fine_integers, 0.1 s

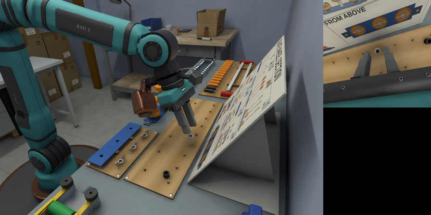R 714 44 67, 37 -4 -93, -10 -99 0, 29. Camera 869 -404 397, -41 77 -49, 90 43 -6
71359,4440,6686,30578,-1539,5938,2877

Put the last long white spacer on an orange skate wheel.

71376,4504,6329,30580,-1543,5941,2877
